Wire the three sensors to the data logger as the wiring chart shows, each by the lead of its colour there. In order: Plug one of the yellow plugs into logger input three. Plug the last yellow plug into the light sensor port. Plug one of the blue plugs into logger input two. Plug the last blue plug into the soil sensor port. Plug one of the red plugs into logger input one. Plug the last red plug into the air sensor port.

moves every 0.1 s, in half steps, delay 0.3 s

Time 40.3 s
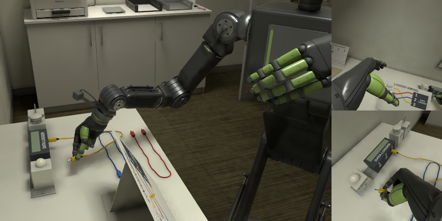C526 R428663493475577441450542576004t517530624i517553626m506544563r490542556l478542551e506635552 L541557401435565540563516576096t515512623i521394624m504394625r487393622l472396602e625597408

R496516489495514496500t503509498i501490496m500501499r500501500
R496516492497510498500
R497510498498506499500
R497502500
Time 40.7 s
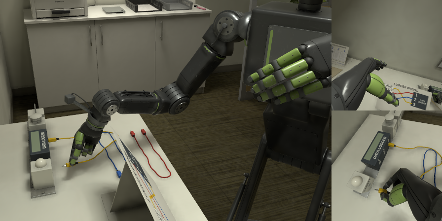C526 R426666488470575442466549581004t517530624i517553626m506545563r490542556l478542551e506635544 L541557401435565540563516576096t515512623i521394624m504394625r487393622l472396602e625597408

R498496499
R498496499
hold
Rt500510498i501491497
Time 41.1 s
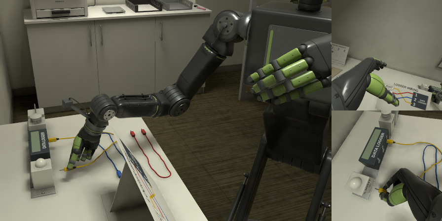C526 R425669487468575442470550581005t519529624i517552625m506545562r490543556l478542551e506635542 L541557401435565540563516576096t515512623i521394624m504394625r487393622l472396602e625597408

R502496501
hold
hold
hold
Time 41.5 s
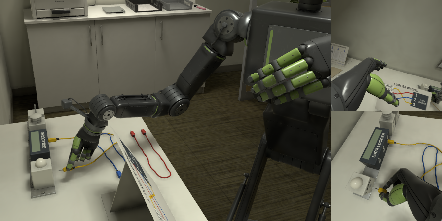C526 R425668487468575442470550581005t519530624i516553626m506545562r490543556l478542551e506635542 L541557401435565540563516576096t515512623i521394624m504394625r487393622l472396602e625597408

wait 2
R496498499
R491500498499500502500
R490502500
R491500498499500502500
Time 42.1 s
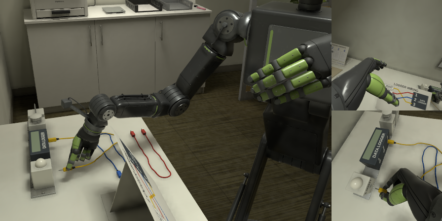C526 R424668487468575442470550581004t519530625i516553626m506545562r490543556l478542551e505635542 L541557401435565540563516576096t515512623i521394624m504394625r487393622l472396602e625597408

R491498498
R490496497
R490496497
R491496495
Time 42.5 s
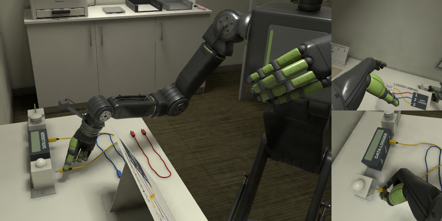C526 R422669486467574441469550581004t519530625i516553626m506545562r490543556l478542551e504634541 L541557401435565540563516576096t515512623i521394624m504394625r487393622l472396602e625597408

R494496498
hold
Rt500511497i502487495
Rt501513496i503485494
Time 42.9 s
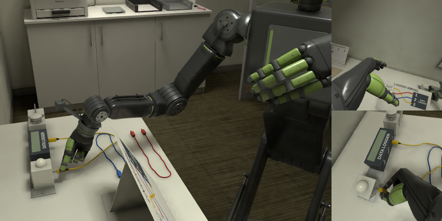C526 R420669486468574441469550581004t518530625i516553626m506545562r490543556l478542551e503633540 L541557401435565540563516576096t515512623i521394624m504394625r487393622l472396602e625597408

Rt501515495i503483493
Rt501517494i503481491
R498496499t502520493i504478489
R497496498499500502500
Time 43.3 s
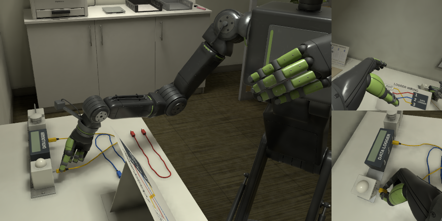C526 R420669486468574441469550581004t518530624i517553626m506545562r490543556l478542551e503633540 L541557401435565540563516576096t515512623i521394624m504394625r487393622l472396602e625597408

R495494493i503479490
R493494492i504480491
R493494492499502502500
R495494496
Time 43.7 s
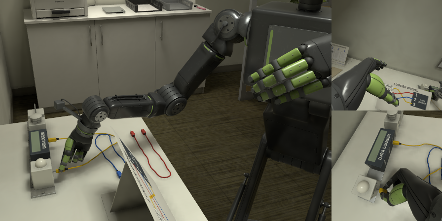C526 R419669485467574441469550581003t518530624i517552625m506545562r490543556l478542551e503633539 L541557401435565540563516576096t515512623i521394624m504394625r487393622l472396602e625597408

R494496498
R496494499
hold
R497494498
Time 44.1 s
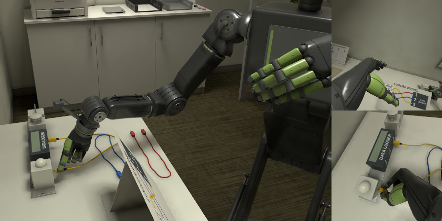C526 R418669485467574441469550581003t517531624i516553626m506545562r490543556l478542551e502632538 L541557401435565540563516576096t515512623i521394624m504394625r487393622l472396602e625597408

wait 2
R498496499t501510498i502489496
R504496501500500500500t499500500i500499500
R513498506t500498500i500502500
R523500506t500496500i499503500
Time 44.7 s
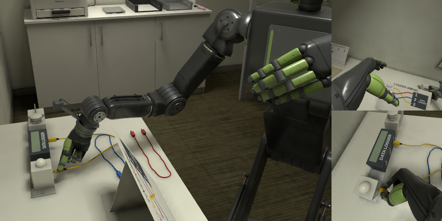C526 R418669485467574441469550581004t517531624i516553626m506545562r490543556l478542551e502632538 L541557401435565540563516576096t515512623i521394624m504394625r487393622l472396602e625597408

R529502505t500496499i499504499
R527504501500498500500t500498500e509508512
R518504499t500502500i500502500
Rt499504500i499505500m500499505r500498503l500499504
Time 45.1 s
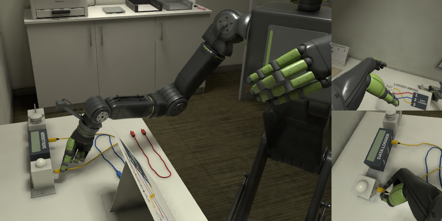C526 R422669486467574441469550581009t517527624i516557626m507545562r490543556l478542551e505634540 L541557401435565540563516576096t515512623i521394624m504394625r487393622l472396602e625597408

Rm500498507r500498506l500499503
Rm500499508r500498506l501498506
Rt499501500m500500504r500500502l500499503
Rm500501503r500500502l500500503
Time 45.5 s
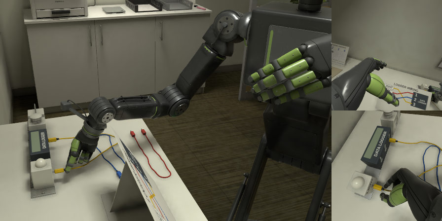C526 R424670486467574441469550581008t516530624i515562625m507544567r490541559l478541554e505635542 L541557401435565540563516576096t515512623i521394624m504394625r487393622l472396602e625597408

Rt499504500i501495500m500500504r500500504l501500503
R503498500502500501500
R501500498i501495500
Rt500503501i500495500
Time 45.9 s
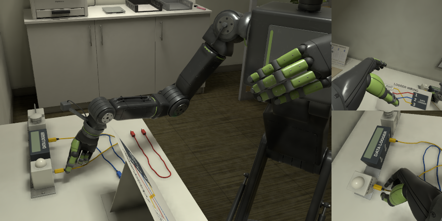C526 R424670486467574441469550581007t515531624i515562626m507544572r490541564l478540558e505635542 L541557401435565540563516576096t515512623i521394624m504394625r487393622l472396602e625597408

R500496500i500495500
R497494498t500504500i500495500
R494492498t500506500i501495500
R495492496499500502500t500506500
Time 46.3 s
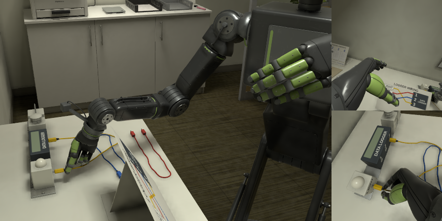C526 R423670485467574442469550581000t515535625i516555626m507544574r490541566l479539560e505635541 L541557401435565540563516576096t515512623i521394624m504394625r487393622l472396602e625597408

Rt501504499i501494498
R495494496t502514495i503484494m500500498r500500498l500500498
Rt503522491i504477490m500500497r500500497
Rt503526490i505476489m500500497r500500497l501500497
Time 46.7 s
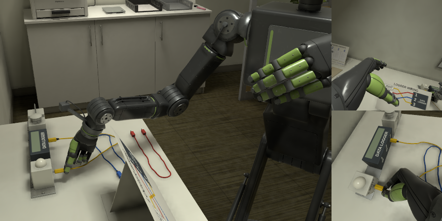C526 R423670485467574442469550581000t514538625i516553626m507544574r490541566l479539560e505634541 L541557401435565540563516576096t515512623i521394624m504394625r487393622l472396602e625597408

Rm500500497r500500497
Rm500500497r500500497l501500498
Rm500500497r500500497l500500498
R495492496498500503500
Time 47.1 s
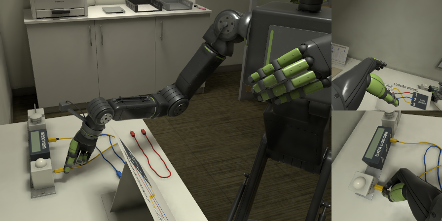C526 R423670485467574442469550581000t514539625i517551625m507544571r490540562l479539557e504634540 L541557401435565540563516576096t515512623i521394624m504394625r487393622l472396602e625597408

R491492495496500505500m500500497r500501497l500500498
R486490492496500505500
R481488488496500505500m500500497r500501497l500501498
R480486487495500506500
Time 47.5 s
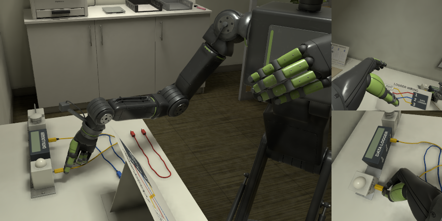C526 R423670485467574441469550581000t514539625i517551625m507544567r490541559l479540554e505634540 L541557401435565540563516576096t515512623i521394624m504394625r487393622l472396602e625597408

R483486486m500501497r500501498l500501498
R480484487
R479486488
R479488488
